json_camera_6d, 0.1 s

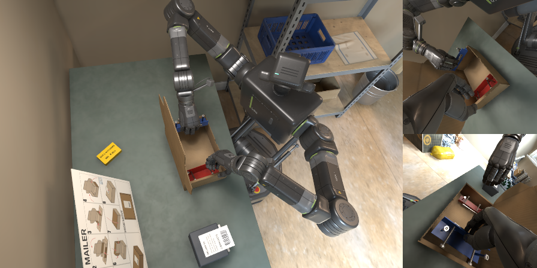R -42 -34 1175, -13 35 93, 32 90 -29, 3, tips 16 39 124, 22 57 125, 4 57 125, -13 56 121, -27 54 110. L 63 137 1061, -36 62 70, 36 78 -50, 18, tips 15 -30 124, 21 -63 125, 4 -63 126, -12 -64 122, -27 -66 109. Base. Camera 1960, 9 -46 -88
{"right": {"position": [-0.042, -0.034, 1.175], "rotation": [0.937, -0.261, 0.230, 0.322, 0.901, -0.290], "gripper": 0.003, "thumb": [0.016, 0.039, 0.124], "index": [0.022, 0.057, 0.125], "middle": [0.004, 0.057, 0.125], "ring": [-0.013, 0.056, 0.121], "little": [-0.027, 0.054, 0.110]}, "left": {"position": [0.063, 0.137, 1.061], "rotation": [0.859, -0.072, 0.507, 0.363, 0.784, -0.504], "gripper": 0.018, "thumb": [0.015, -0.030, 0.124], "index": [0.021, -0.063, 0.125], "middle": [0.004, -0.063, 0.126], "ring": [-0.012, -0.064, 0.122], "little": [-0.027, -0.066, 0.109]}, "base": [0.000, 0.000, 0.000]}

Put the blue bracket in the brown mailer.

{"right": {"position": [-0.046, -0.012, 1.202], "rotation": [0.939, -0.257, 0.228, 0.318, 0.901, -0.297], "gripper": 0.000, "thumb": [0.016, 0.058, 0.117], "index": [0.021, 0.045, 0.120], "middle": [0.004, 0.052, 0.122], "ring": [-0.013, 0.056, 0.121], "little": [-0.027, 0.055, 0.110]}, "left": {"position": [0.063, 0.136, 1.061], "rotation": [0.859, -0.071, 0.507, 0.363, 0.783, -0.505], "gripper": 0.018, "thumb": [0.015, -0.031, 0.124], "index": [0.021, -0.063, 0.126], "middle": [0.004, -0.063, 0.126], "ring": [-0.012, -0.064, 0.122], "little": [-0.027, -0.066, 0.109]}, "base": [0.000, 0.000, 0.000]}
